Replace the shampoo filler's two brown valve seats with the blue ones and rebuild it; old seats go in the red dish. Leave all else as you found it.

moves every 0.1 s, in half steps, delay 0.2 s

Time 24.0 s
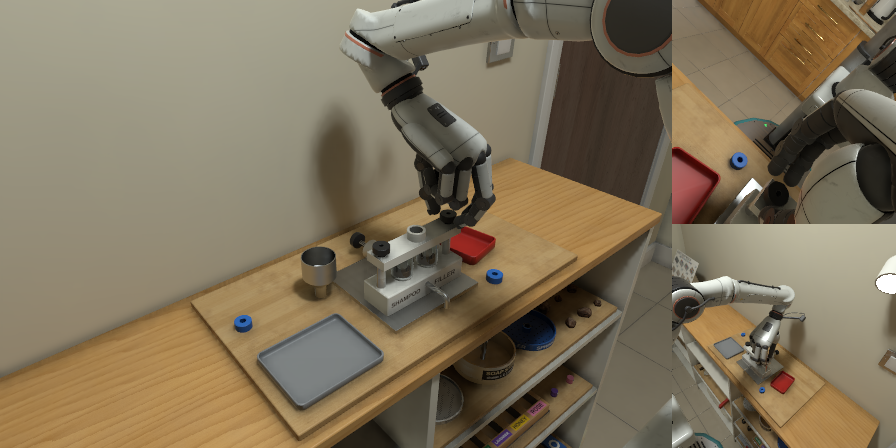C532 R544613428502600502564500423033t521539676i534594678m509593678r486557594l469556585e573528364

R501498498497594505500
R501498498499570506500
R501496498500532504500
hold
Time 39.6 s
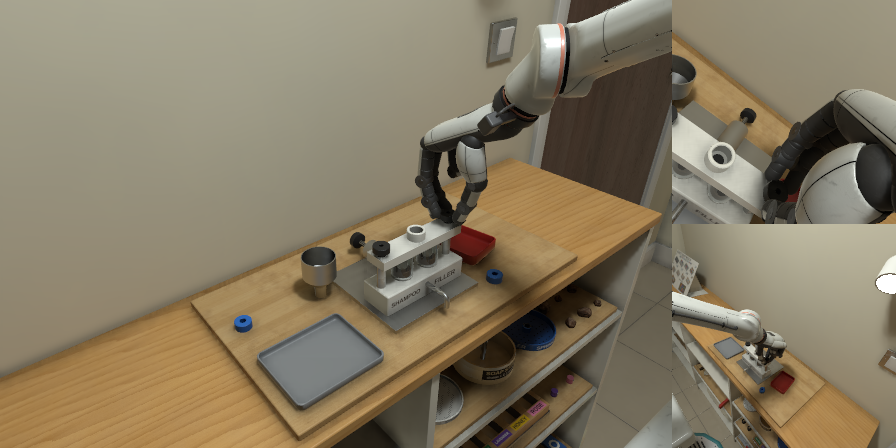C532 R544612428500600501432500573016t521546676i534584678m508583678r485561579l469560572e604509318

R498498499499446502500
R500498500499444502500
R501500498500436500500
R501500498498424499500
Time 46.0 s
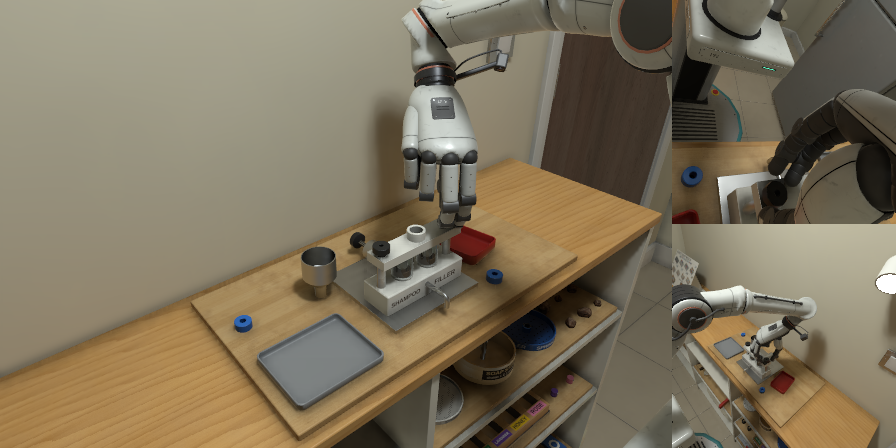C532 R544612428500600500498500400033t522539677i533594678m509594678r486557594l470555585e581528369

R501498498500496500500t500505500i500496500m500495500
Rt500505500i500495500m500495500
R501498498t499500500m500495500
R501498498500498500500i500495500m500495500
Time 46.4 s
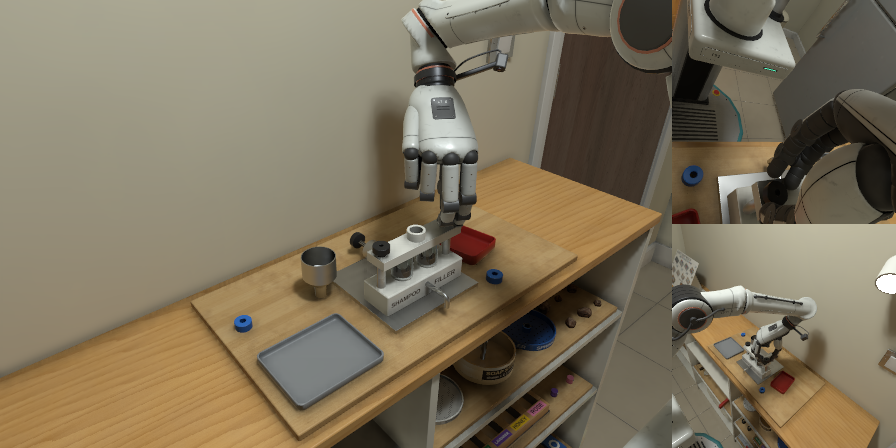C532 R544612428500600500500500400024t522544677i533590678m509588678r486557594l470555585e581528369

Ri500495500m500498500
R501498498500498500500t500503499i500499500
R503498499502494501500t501510498i499498499m500496498r500501498l500500499
R500500500502492501500t501517496i499495498m500493497r500500496l501500496
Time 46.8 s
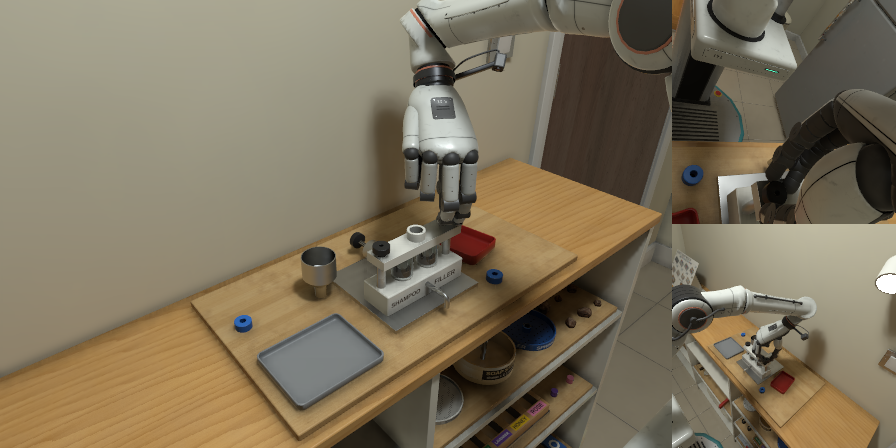C532 R544612428500600500501500400020t521543677i534585679m509584679r486557594l470555585e580528369

R501498498500470500500t501517495i499493497m500492496r500500496
R501498498500434500500t501513496i499494498m500494497r500500496l501501496
R501500498501410498500t501515496i499494498m500493497r500500496l501501496
R502498496501402498500t501516495i499492497m500492496r500500496
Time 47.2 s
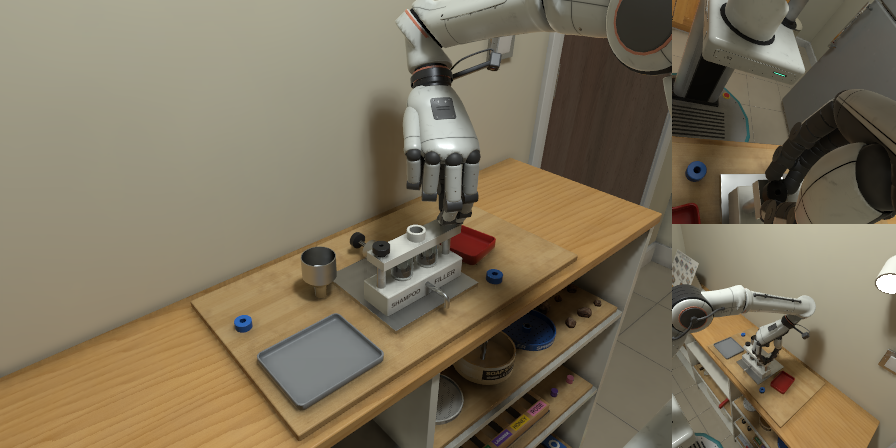C532 R544612428499600500520501402017t522546677i534585678m509584678r486557590l470555581e577529368

R501498498501398498500t500518495m500491496r500501496l500501497
R501498498502398496500r500501496l500501497
R503498499502398496500i498492498r499501496l500501497
R503498499502398496500r499501496l500501497
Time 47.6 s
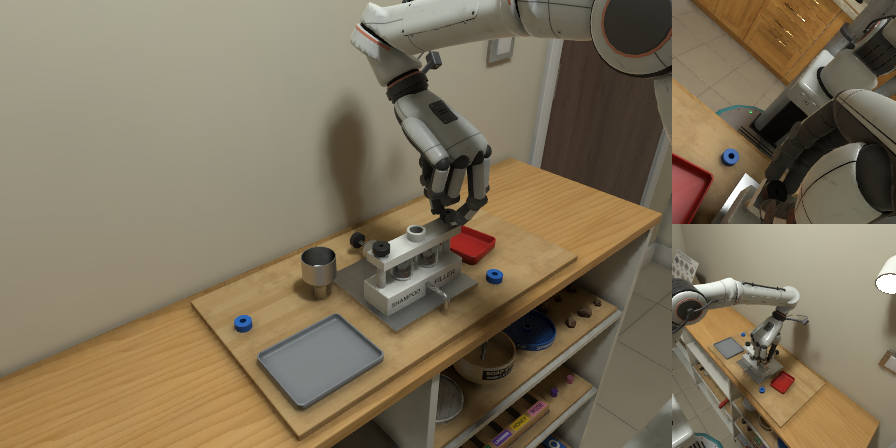C532 R544612428498600500582501442016t522547676i534585677m509584678r486557585l470557577e573525359

R503498499503396499500
R503498499503398499500
R503498499503400499500r500502499l500501499
R503498499503400499500
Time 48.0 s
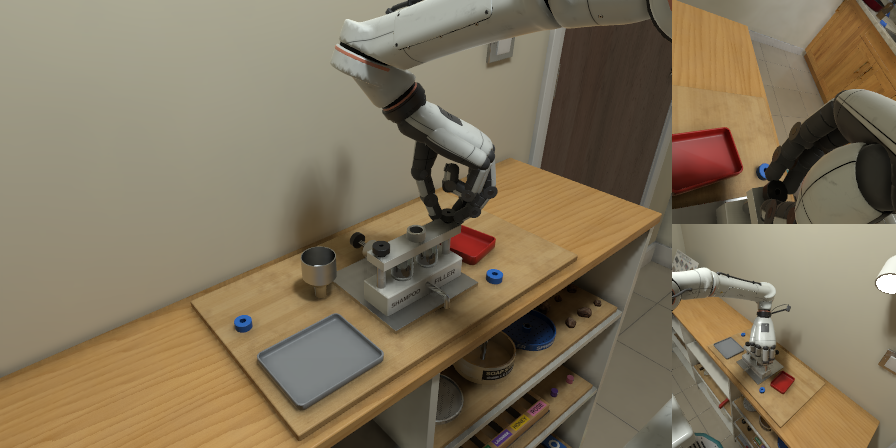C532 R544612428500600500596501527017t522546677i534585678m509583678r486558581l469558573e581515342

R503498499502400501500
R503500499502400501500r499502499
R503500499504406502500
R503500499503420504500
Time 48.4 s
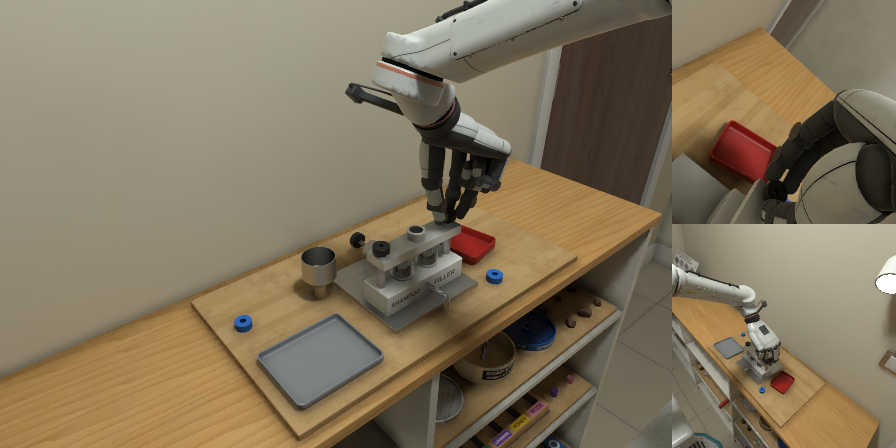C532 R544612428501600499558500581017t522546677i534585678m509584678r486560580l469559573e596509326

R503500499501432503500
R501500498501440503500
R501500498501452503500
R502500501501464503500
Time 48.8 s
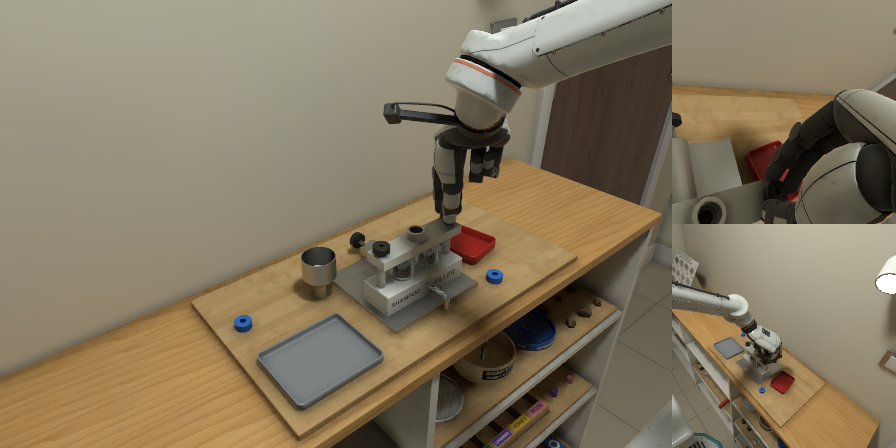C532 R544612428501600500495500600016t522547676i534585678m509584678r485561580l469559572e605509316

R500500500499468502500
R501500498499468502500
R501500498501466503500
R501500498501466503500
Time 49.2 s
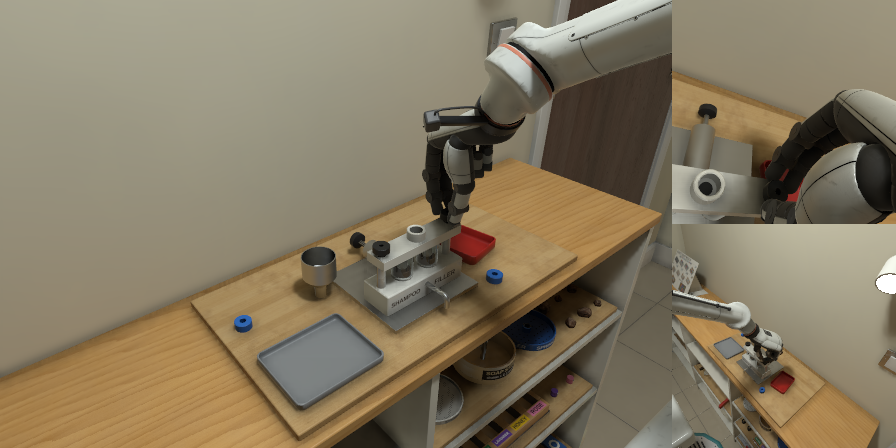C532 R544612428501600500471500596017t521547677i534585678m509584678r485561580l469559572e606509315

R500500500499466502500
R500500500499466502500
R500500500499466502500
R498500499500466500500
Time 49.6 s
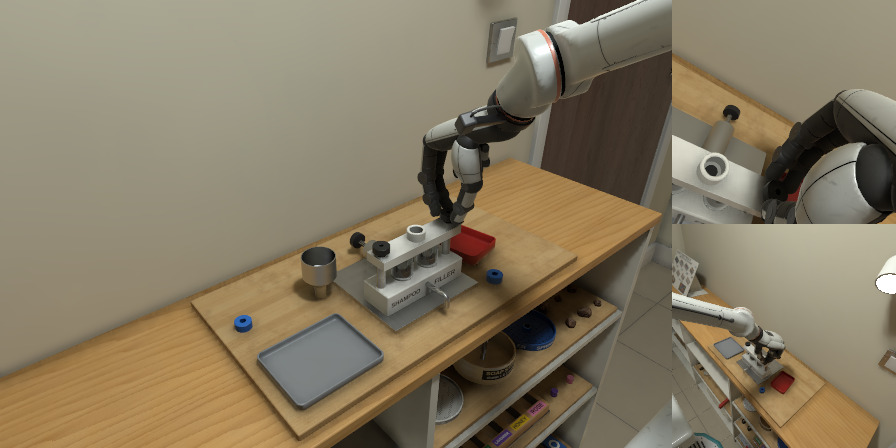C532 R544612428500600501445500583017t521547677i534585678m509584678r485561580l469559572e605509315

R498500499500466500500
R499500497499462502500
R499500497499454502500
R498500499499448502500t503517494
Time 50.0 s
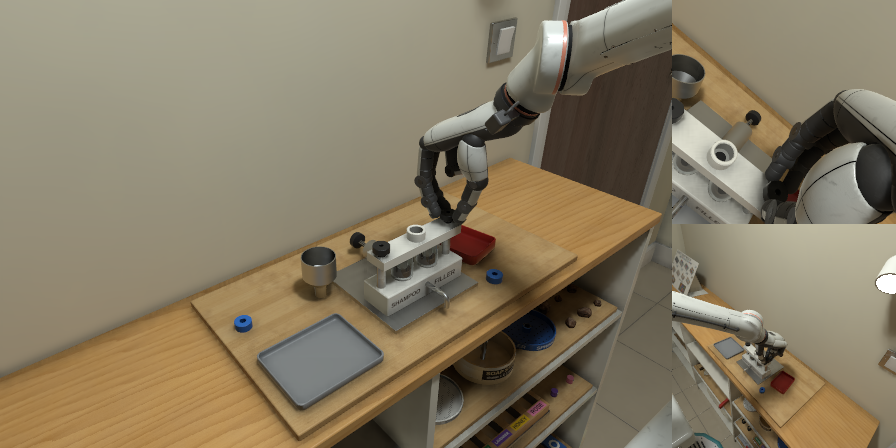C532 R544612428500600501427500568017t521547677i534585678m509584678r485561580l469559572e603509320

R498498499499444502500
R499500497500436500500
R499500497500424500500
R499498497498414499500
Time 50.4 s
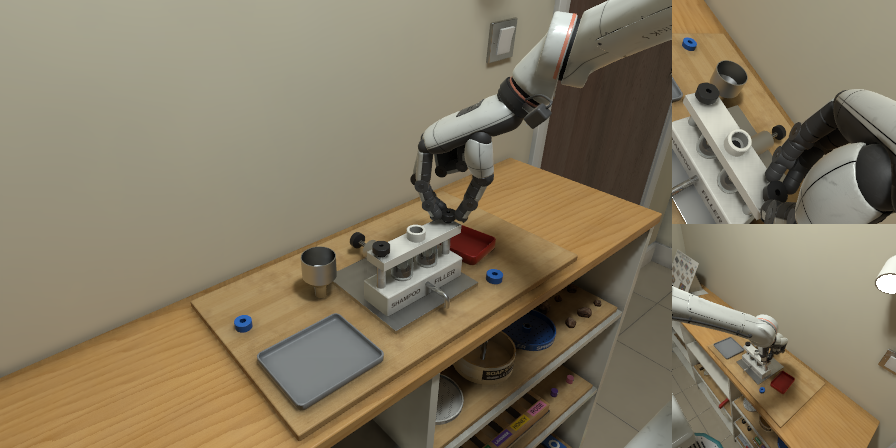C532 R544612428500600501404500527017t522546676i534584678m509583678r485561580l469559572e601509330

R501498498498404499500
R501498498496400498500
R501498498496398498500
R501498498496410498500
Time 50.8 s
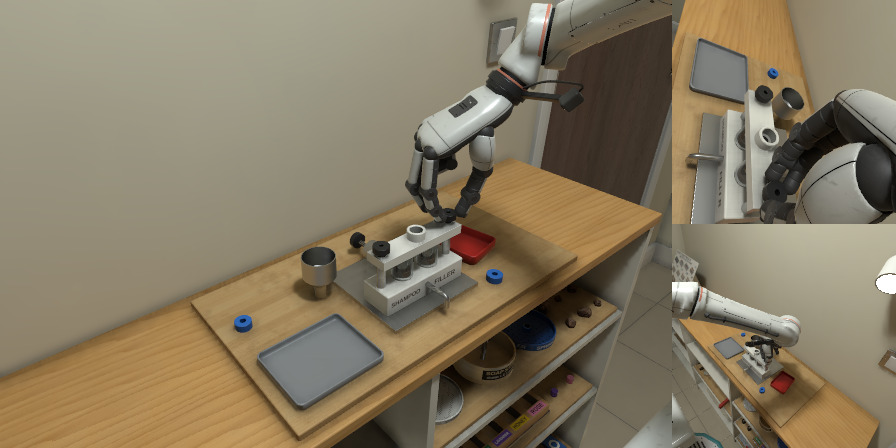C532 R544612428499600502406500467017t523546676i534584678m509583678r485561580l469559572e596515350

R501498498496448498500
R501498498497484496500t500519495m499493497
hold
hold
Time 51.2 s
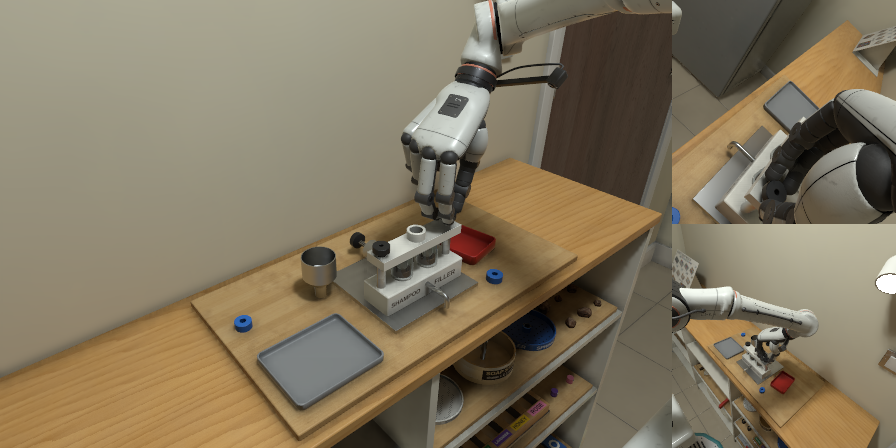C532 R544612429499600501435500424017t524546676i534585678m509583678r485561580l469559572e591521361

Rt500512497i499495498m500495498
R502498496500502500500t500503499i500499499m500499499
R502498496500506500500t500499500i500501500m500501500
R502498496500514500500t500499500i500501500m500501500
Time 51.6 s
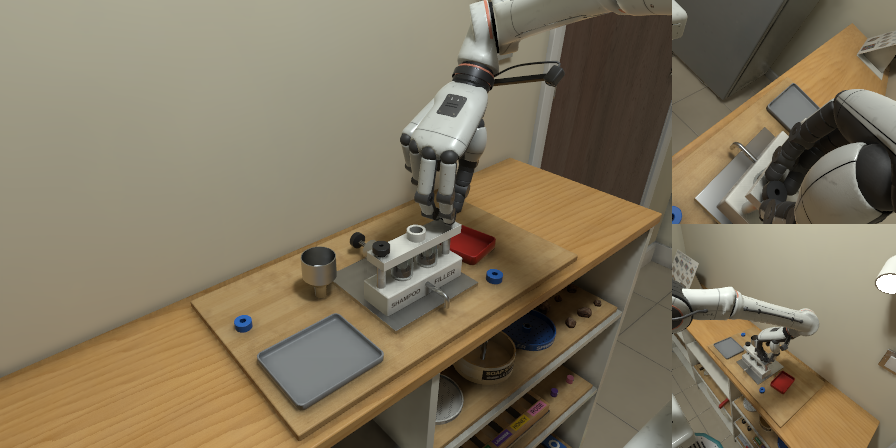C532 R544612428499600500434500425017t523545677i534585678m508583678r485561580l469559572e591521361

R502498496500548500500t501498500i500502500m500502500
R501498498500584500500t501498500i500503500m500503500
R504496497500600500500t500494499i500507500m500509500r500499502l500499502
R504496497502604501500r500500505l500499504
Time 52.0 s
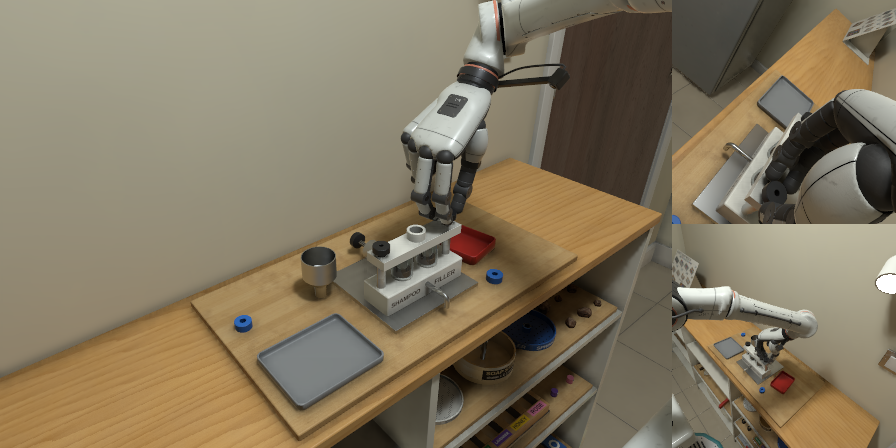C532 R544612428500600500412500453023t523542677i534587678m508585678r485561580l469559572e595516354

R501496498504598502500t499497500m501506500r500498505l501498504
R501498498504588502500t499501500r501495506l501498508
R504498497504576500500r501497506l501498506
R504498497504562500500r500498505l500500504
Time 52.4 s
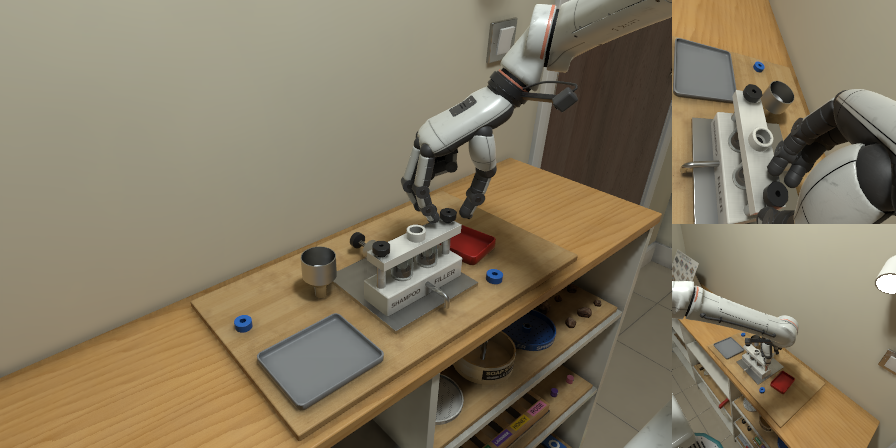C532 R544612428500600498403500524034t522538676i534593678m509594678r486558586l469557578e600510333

R501496498504554500500l501500502
R503498499503552499500r500500503l501500502
R501498498503548499500
R500498500503542499500r500501502l501499502
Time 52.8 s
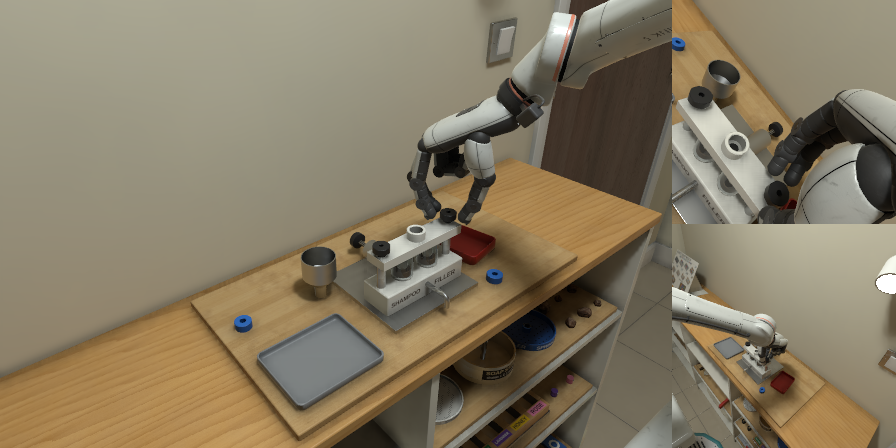C532 R544612428500600499422500563033t522539676i534593678m509594678r486556591l469556583e603509321

R502498501503536499500r500501502
R503498499503534499500
R501498498503534499500
R500498500501534498500
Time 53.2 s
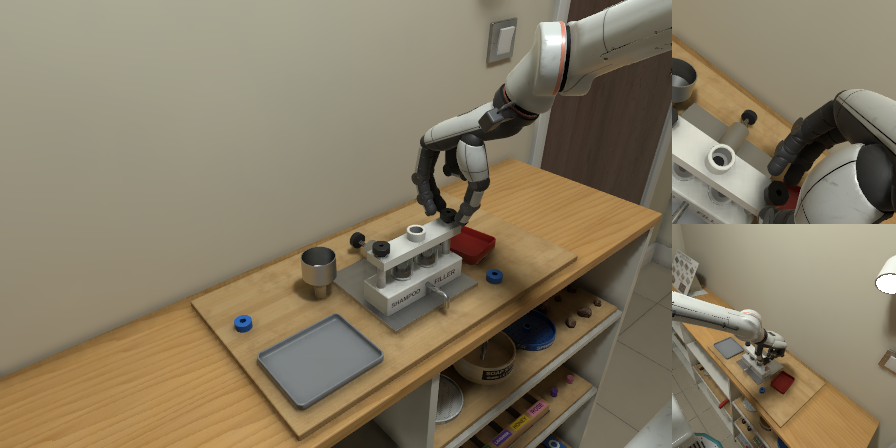C532 R544612428499600499445500583033t522539676i534593678m509594678r486557594l470555585e605509316

R500500500501534498500
R500498500501534498500
R500498500501536498500
R502498501501536498500
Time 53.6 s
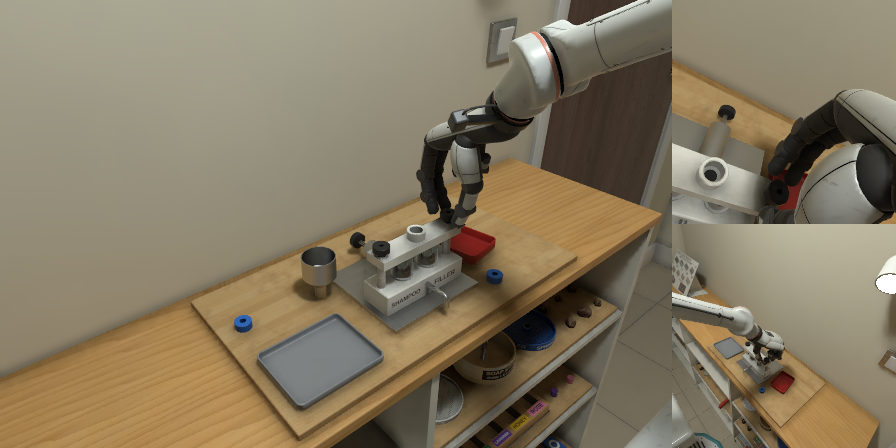C532 R544612428499600500468500595033t522539676i534593678m509594678r486557594l470555585e606509314

R502498501501536498500
R502498501501536498500
R500500500501548498500
R500500500501564498500
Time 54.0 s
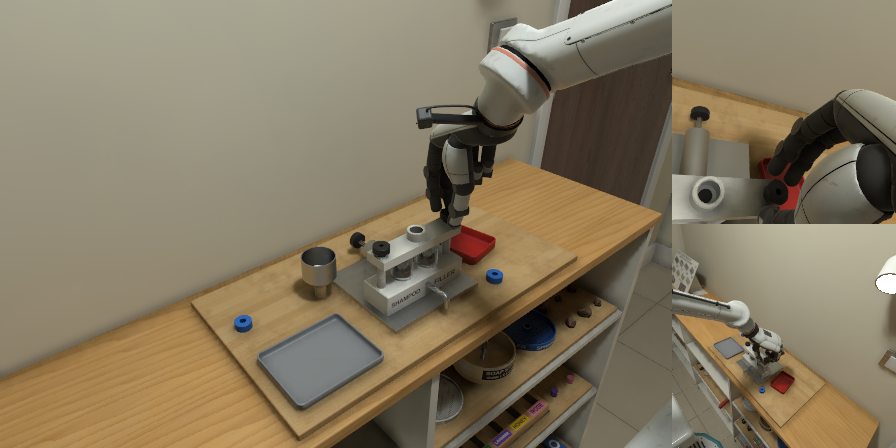C532 R544612428499600500493500600033t522539676i534593678m509594678r486557594l470555585e605509316

R500498500499574497500
R500500500498582499500
R500500500498592499500
R500500500496600498500
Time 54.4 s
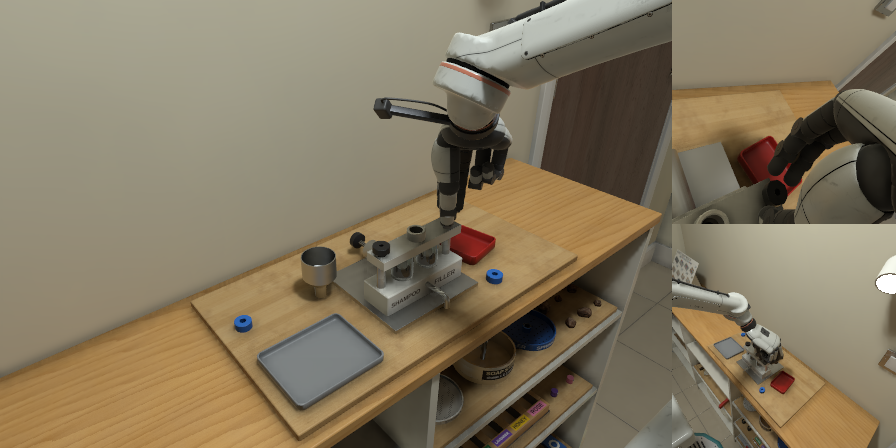C532 R544612428499600501542500591033t522539676i534593678m509594678r486557594l470555585e598509325

R500502500496602498500
R500502500496602498500
R501502498496604498500
R501502498496604500500
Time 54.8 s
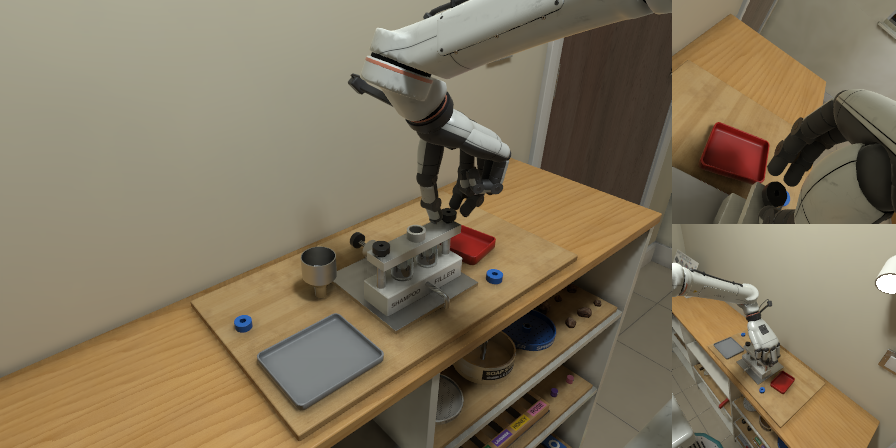C532 R544612428499600502593501538033t522539676i534593678m509594678r486557594l470555585e582515341

R501502498496602500500
R501502498496602503500
R501502498496604503500
R501500498496604503500
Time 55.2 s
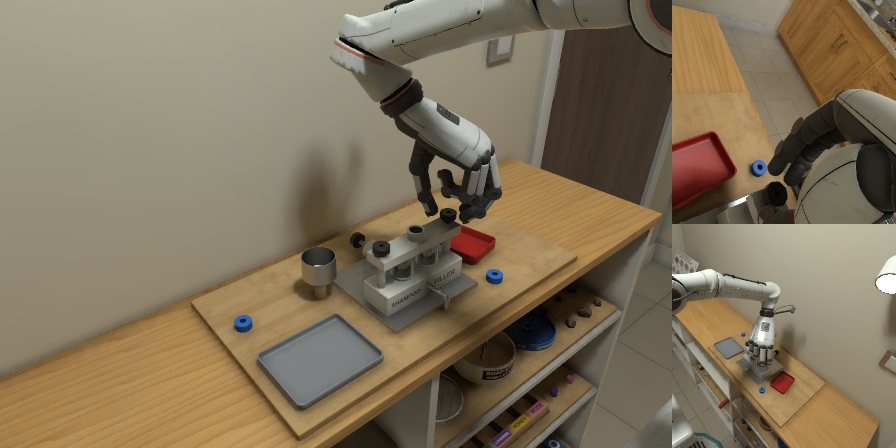C532 R544612428500600502592500460033t522539676i534593678m509594678r486557594l470555585e573524358

R500500500496602503500
R503500499498596504500
R503498499498592504500
R501496498498566504500
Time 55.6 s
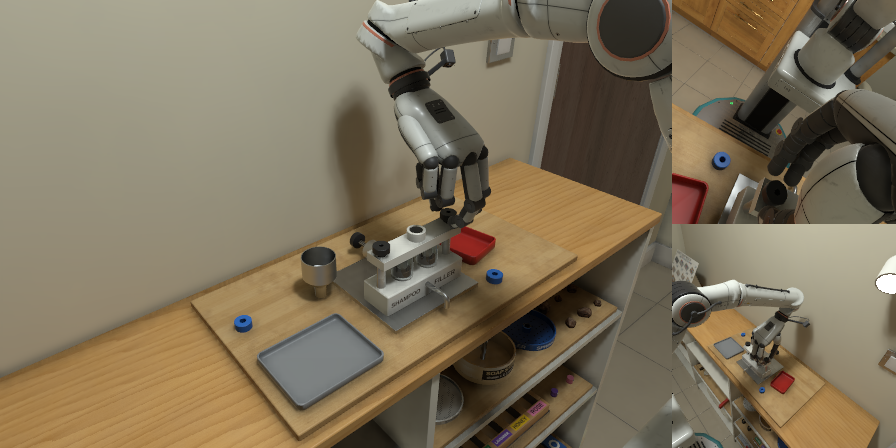C532 R544612428502600501528501404033t522539676i534593678m509594678r486557594l470555585e577529368

R501496498500528504500
hold
R501498498500500504500
hold
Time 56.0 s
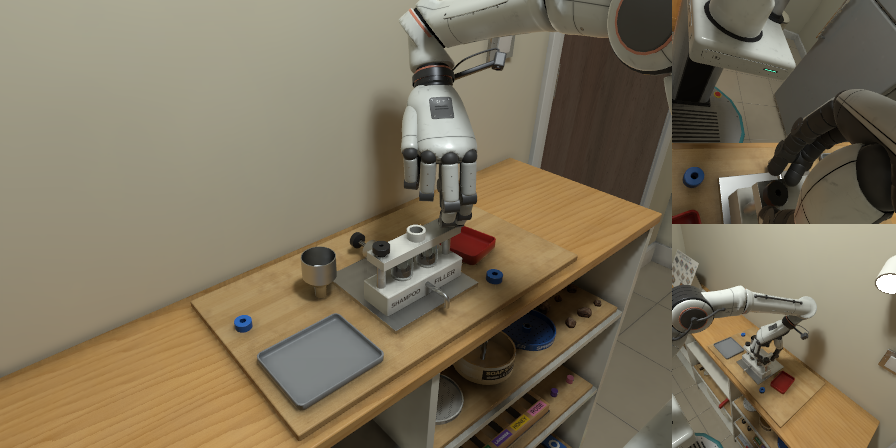C532 R544612428501600501498501400033t522539676i534593678m509594678r486557594l470555585e581528369

Rt499499500
Rt499504500i500496500m500495500
R502500501500498500500
Ri500496500m500495500
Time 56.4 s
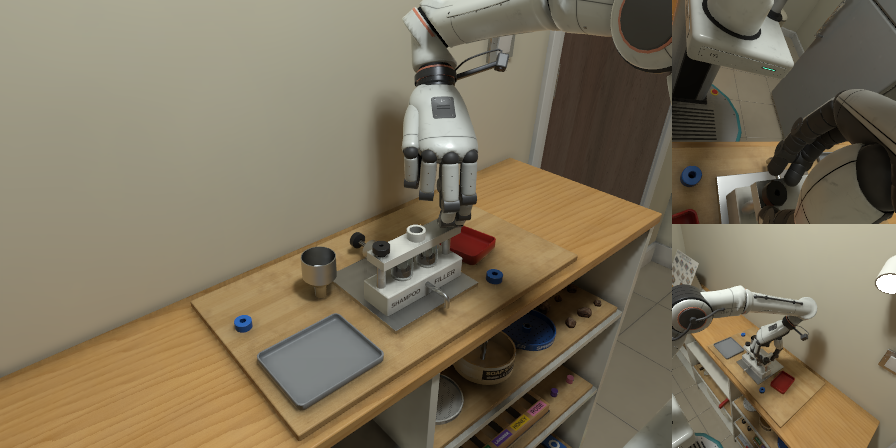C532 R544612428500600500498500400033t521539676i534593678m509594678r486557594l470555585e581528369

R501500498500498500500t500503500i500496500m500495500
Rt500503500i500496500m500495500
R503498499502496501500i500496500m500495500
R503498499t500498500i500496500m500499500
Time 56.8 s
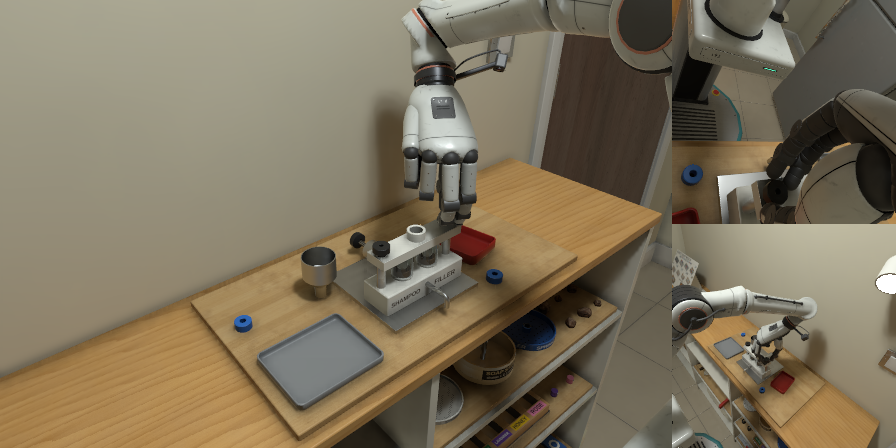C532 R544612428500600500500500400022t521544676i534588678m509587678r486557594l470555585e581528369

R501498498500498500500t500502500i499499500m500498499
R503498499500496500500t501510498i499496499m499495498r500500497l500501497
R502498501500492500500t502517496i498494498m499492497r500500496l501500496
R501498498500470500500t501512497i499494498m499493497r500500496l501501496
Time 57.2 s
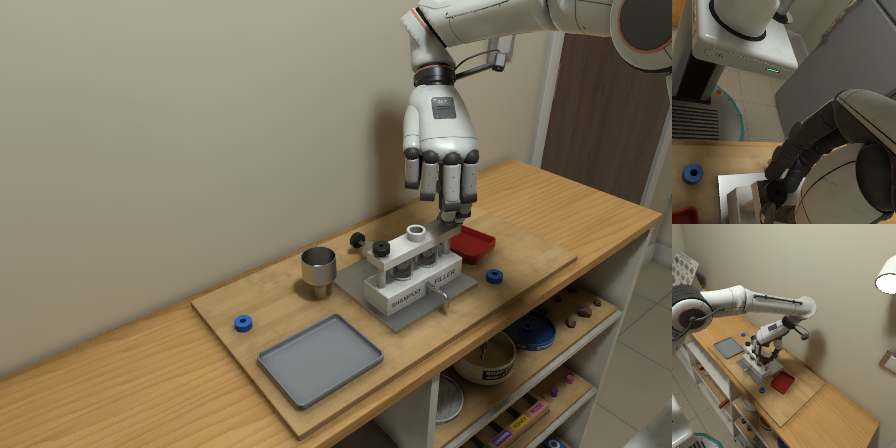C532 R544612428499600500503500400019t521545676i534586678m509585678r486557593l470555584e580528369

R501500498501434498500t501512497i499493498m500492497r500500496l501501496
R501500498501410498500t501513497i499492498m500492497r499500496l501501496
R501500498501402498500t501515496m500491497r499500496
R503500499501398498500t501516495i498491497m500490496r500501496l500501497
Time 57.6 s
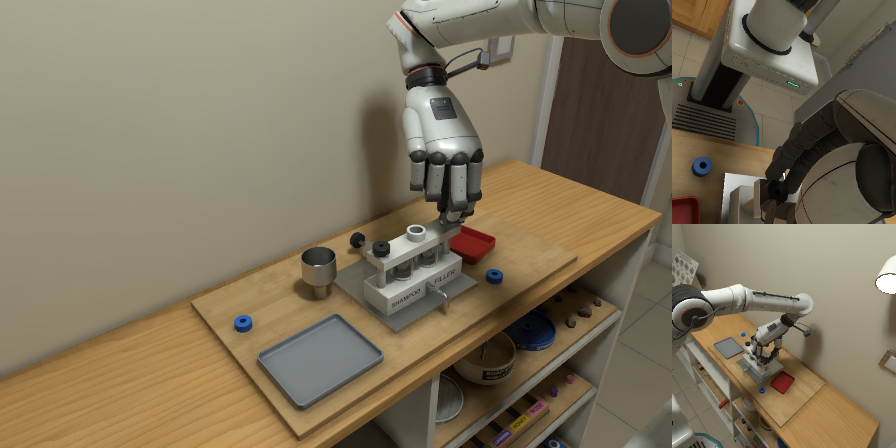C532 R544612428499600500545501411017t522546676i534585678m509584678r486557587l470557579e576529367

R503500499502398496500t501517495i498491497r500501496l500501497
R503500499502396496500r500501496l500501497
R503498499503396499500r499501497l500501497
R503498499503398499500
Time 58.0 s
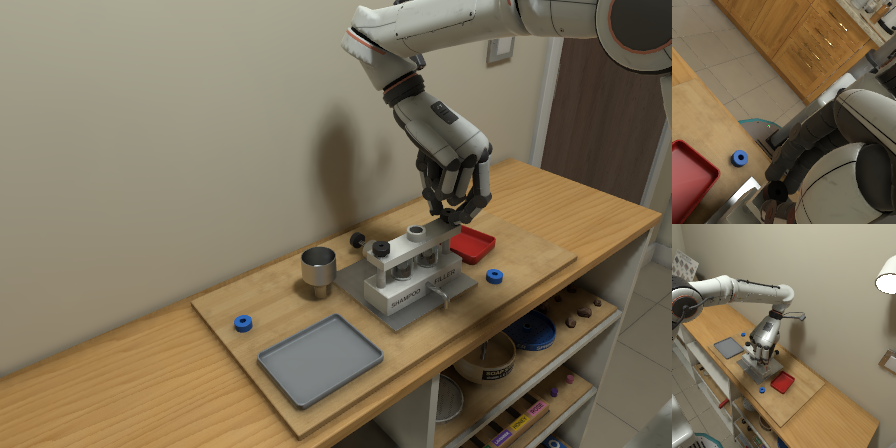C532 R544612428499600500591501459017t521546676i533584678m509584678r486558583l470558575e574523355

R503500499503400499500r500502498l500501498
R503500499503398499500
R502500501503400499500
R502500501503402499500t500518494r499502499
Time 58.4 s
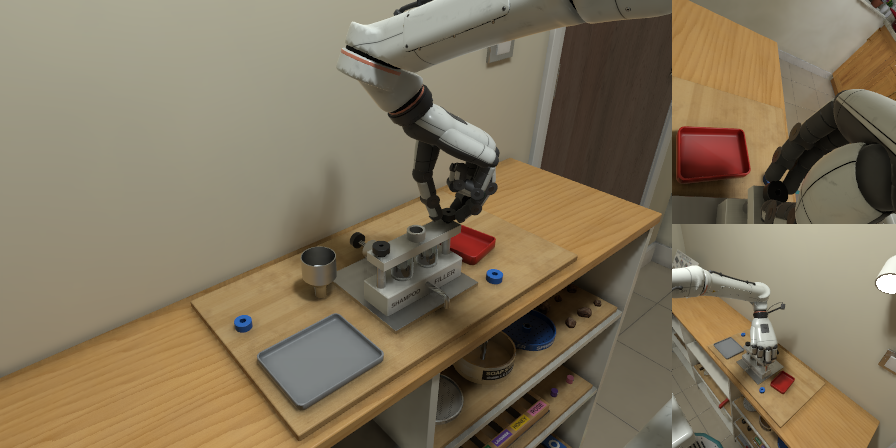C532 R544612428499600499593501537017t521546677i533584678m509583678r486559580l469559573e584513338

R503500499504402502500
R503500499503408504500
R503500499501420503500
R503500499501432503500
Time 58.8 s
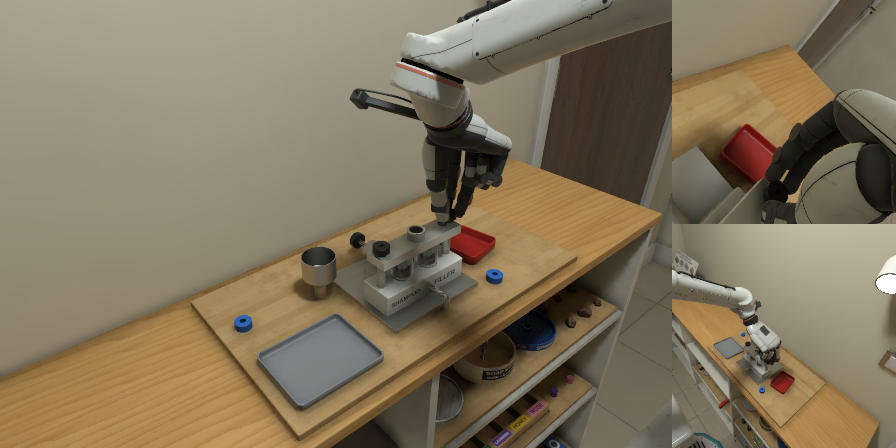C532 R544612428500600500541500591017t521546676i533584678m509584678r486561579l469559572e600509323

R503500499501440503500
R503500499501454503500
R503500499501462503500
R503500499501466503500
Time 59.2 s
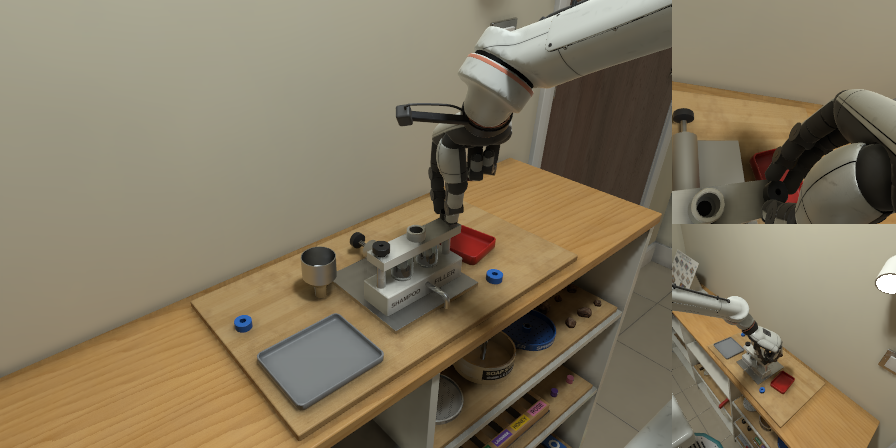C532 R544612428501600500487500599017t521546676i533584678m509584678r485561579l469559572e605509316

R503500499499468502500
R502500501499468502500
R502500501498468504500
R503500499498468504500
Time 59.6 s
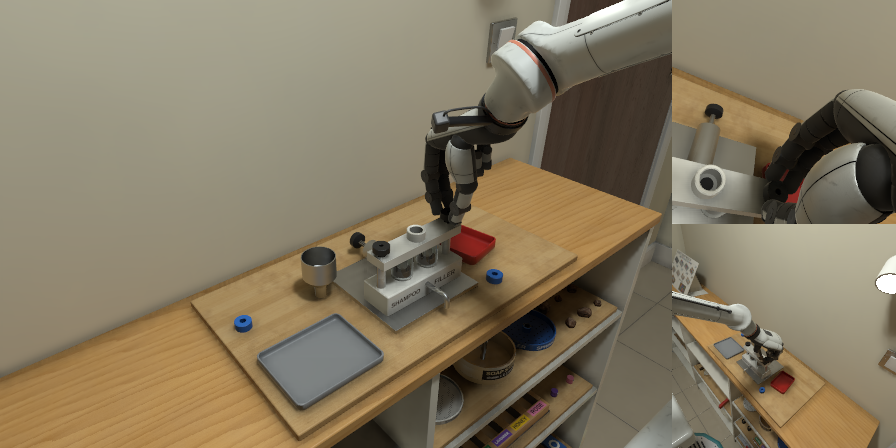C532 R544612428501600501461500592017t521546676i533584678m509584678r485561579l469559572e606509314

R500500500499468502500
R500500500499468502500
R500500500498468504500
R500500500498466504500
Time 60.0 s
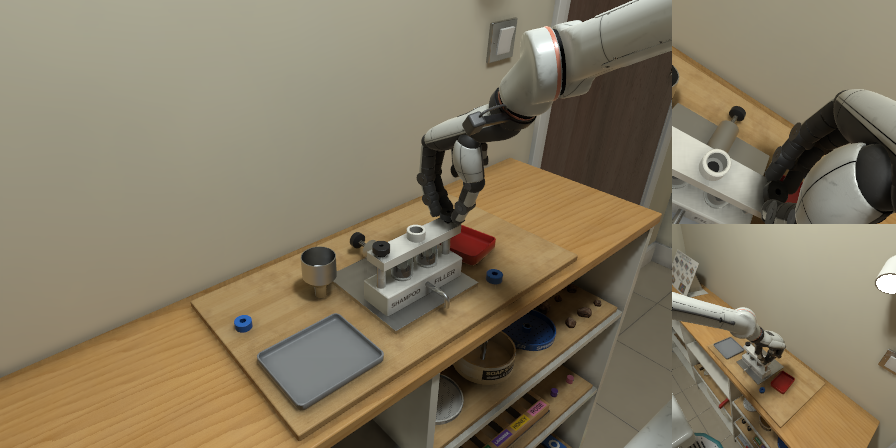C532 R544612428501600501439499579017t521546676i533584678m509584678r485561579l469559572e605509316

R500500500497462501500
R500500500497456501500
R500500500499448502500
R500498500499444502500
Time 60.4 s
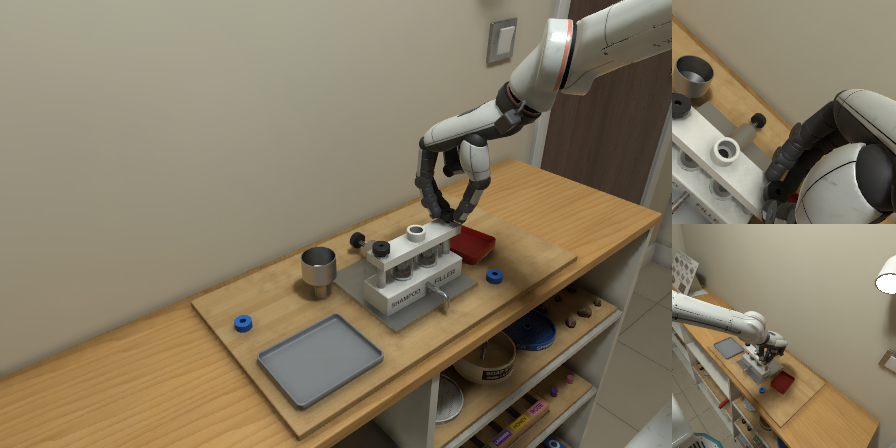C532 R544612428501600501421500562017t521546676i533584678m509584678r485561579l469559572e603509322

R500498500499436502500
R500500500497426501500
R500500500498414499500
R502500501498406499500
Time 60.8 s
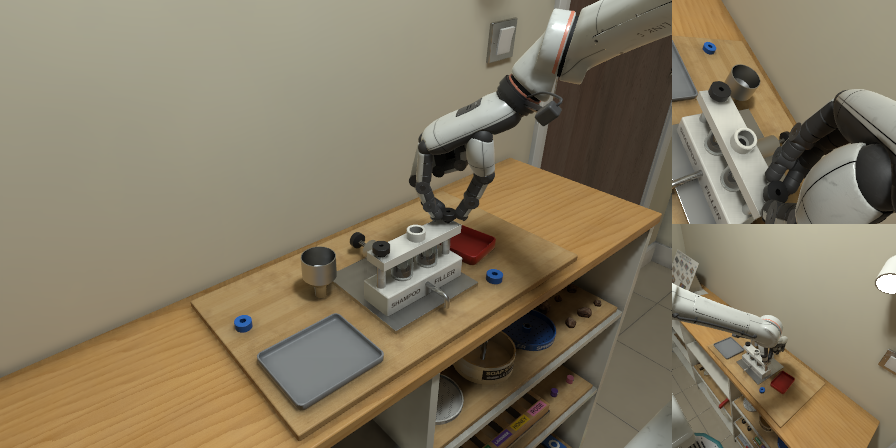C532 R544612428500600502401500512017t520546676i533584678m509584678r485561579l469559572e600510335

R502500501498400499500
R502500501496398498500
R500500500495410497500
R500500500495448497500
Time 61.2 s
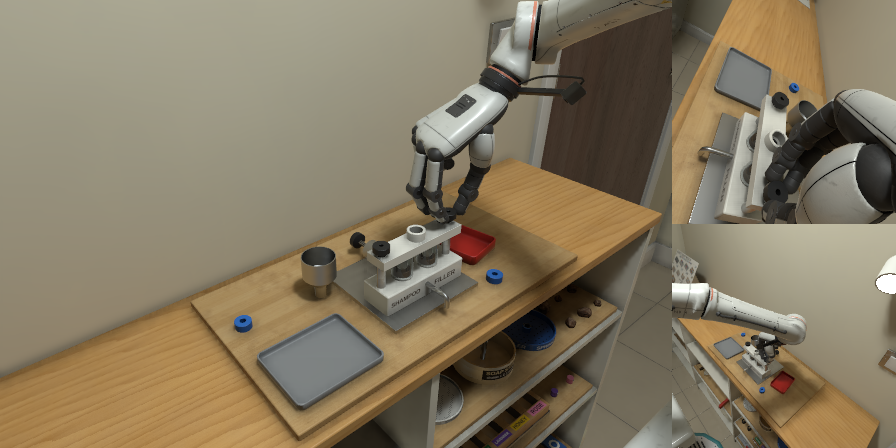C532 R544612428499600503419501441017t520546676i533584678m509584678r485561579l469559572e594517355

hold
hold
Rt501514497i499494498m499492497
R501498498t501512497i499495498m499493497
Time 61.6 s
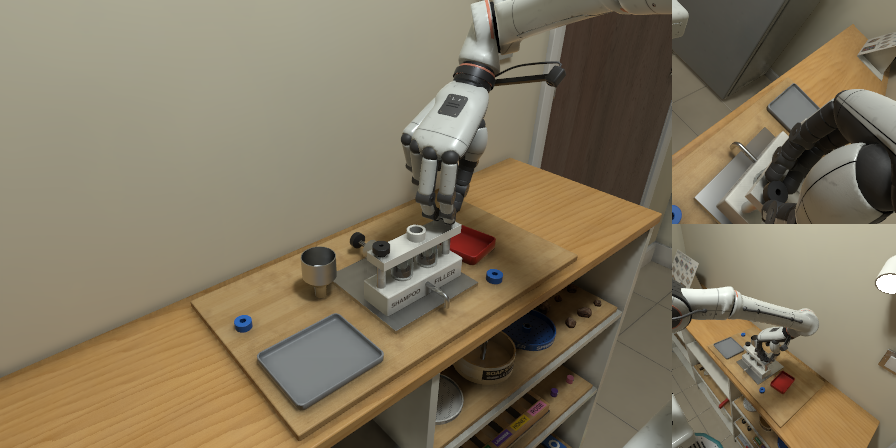C532 R544612428499600501435500424017t520546676i533584678m509584678r485561579l469559572e591521361

R501496498
R501494498m500493497
R501492498
R501492498
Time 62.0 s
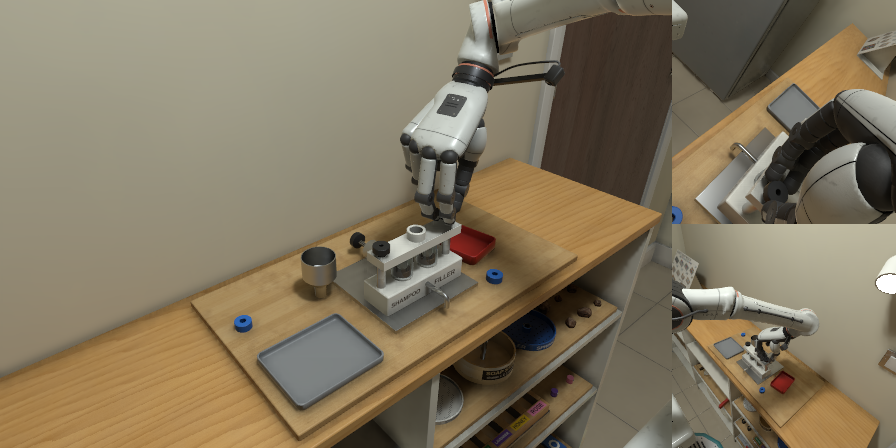C532 R544612428500600500434500425017t520546676i534584678m508584678r485561579l469559572e591521361

R501494498
hold
hold
R503492499
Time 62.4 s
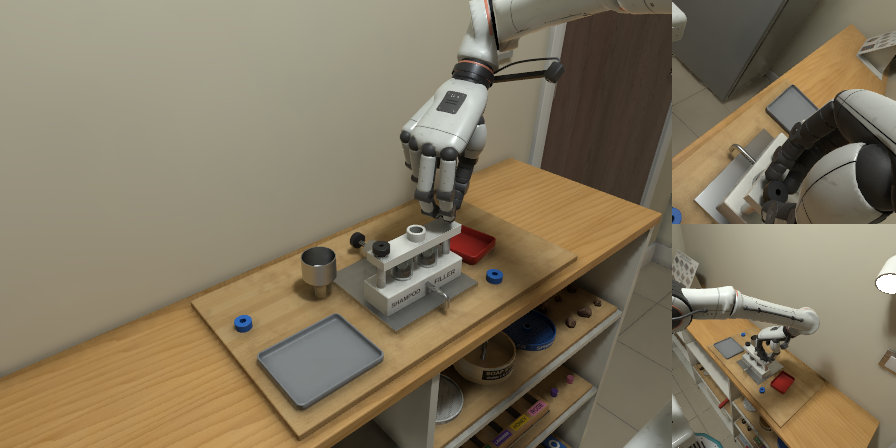C532 R544611428500600500434500425017t521546676i534584678m508584678r485561579l469559572e591521361

R503486499
R501480498
R500476496500502500500
R495468488500516500500
